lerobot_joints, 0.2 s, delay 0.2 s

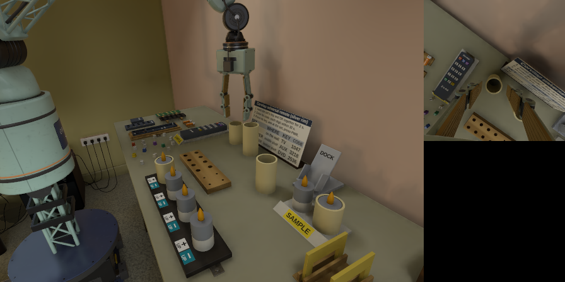R joints 25 50 92 0 38 127, 796 -364 129, 0 0 -100, 47 -88 0, 76. Torso joints 154. Base. Camera 324 -1138 430, 38 82 -42, 89 -44 -6
{"j1.pos": 25.4, "j2.pos": 49.6, "j3.pos": 92.3, "j4.pos": -0.1, "j5.pos": 38.4, "j6.pos": 126.7, "grip.pos": 43, "t1.pos": 154.2, "forward.pos": 0.0, "left.pos": 0.0, "turn_left.pos": 0.0}

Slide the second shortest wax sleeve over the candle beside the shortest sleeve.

{"j1.pos": 25.4, "j2.pos": 50.2, "j3.pos": 92.4, "j4.pos": 0.1, "j5.pos": 37.5, "j6.pos": 126.5, "grip.pos": 43, "t1.pos": 154.2, "forward.pos": 0.0, "left.pos": 0.0, "turn_left.pos": 0.0}
